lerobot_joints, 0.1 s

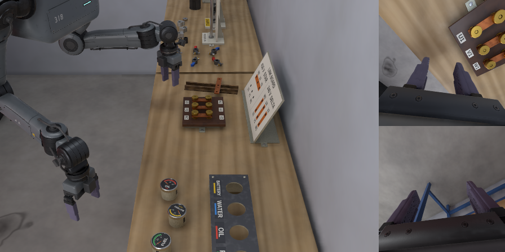R joints -30 -6 9 115 3 -85 -15, 249 -290 833, 0 0 -100, 0 100 0, 94. L joints -31 -11 20 133 10 -99 -142, 220 344 933, 1 0 -100, 94 -34 0, 50. Torso joints 571. Base. Camera 927 -953 1775, -35 73 -59, 90 43 -1
{"right_j1.pos": -29.5, "right_j2.pos": -5.8, "right_j3.pos": 9.5, "right_j4.pos": 115.0, "right_j5.pos": 3.5, "right_j6.pos": -85.0, "right_j7.pos": -14.5, "right_grip.pos": 100, "left_j1.pos": -31.3, "left_j2.pos": -10.8, "left_j3.pos": 20.0, "left_j4.pos": 132.6, "left_j5.pos": 9.8, "left_j6.pos": -99.4, "left_j7.pos": -142.2, "left_grip.pos": 53, "t1.pos": 570.8, "forward.pos": 0.0, "left.pos": 0.0, "turn_left.pos": 0.0}

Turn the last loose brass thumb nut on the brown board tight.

{"right_j1.pos": -29.5, "right_j2.pos": -5.7, "right_j3.pos": 9.4, "right_j4.pos": 114.9, "right_j5.pos": 3.5, "right_j6.pos": -84.9, "right_j7.pos": -14.5, "right_grip.pos": 100, "left_j1.pos": -35.7, "left_j2.pos": -9.0, "left_j3.pos": 16.3, "left_j4.pos": 134.5, "left_j5.pos": 16.0, "left_j6.pos": -98.4, "left_j7.pos": -130.8, "left_grip.pos": 53, "t1.pos": 571.7, "forward.pos": 0.1, "left.pos": 0.0, "turn_left.pos": 0.0}
